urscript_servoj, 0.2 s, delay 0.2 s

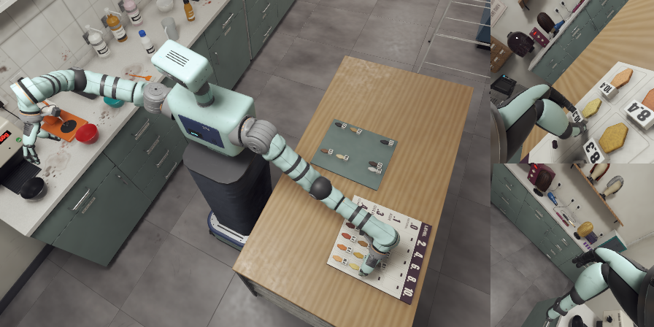R joints 101 89 -55 95 133 -115 71, 441 -344 1428, 0 0 -100, 100 0 0, 81, tips 13 -10 103, 18 89 104, 3 90 105. L joints 3 50 71 39 82 -98 -51, 195 751 910, 4 -2 -100, -100 1 -4, 12, tips 13 -21 105, 13 -54 106, 6 -38 53. Torso joints 375. Base. Camera 553 593 2213, -39 -33 -86, -48 87 -12
servoj([1.7589, 1.5448, -0.9515, 1.6596, 2.3154, -2.0076, 1.2352]) # right
rq_move(0) # right
set_thumb([0.013, -0.010, 0.103]) # right
set_index([0.018, 0.089, 0.104]) # right
set_middle([0.003, 0.090, 0.105]) # right
servoj([0.0459, 0.8697, 1.2387, 0.6847, 1.4317, -1.7047, -0.8966]) # left
rq_move(216) # left
set_thumb([0.013, -0.021, 0.105]) # left
set_index([0.013, -0.054, 0.106]) # left
set_middle([0.006, -0.038, 0.053]) # left
set_torso([0.375])
set_base([0.000, 0.000, 0.0000])

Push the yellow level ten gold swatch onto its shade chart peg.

servoj([0.0310, 0.8595, 1.2432, 0.7554, 1.4552, -1.7527, -0.8285]) # left
rq_move(198) # left
set_thumb([0.013, -0.016, 0.105]) # left
set_index([0.013, -0.059, 0.106]) # left
set_base([0.000, 0.000, -0.0003])
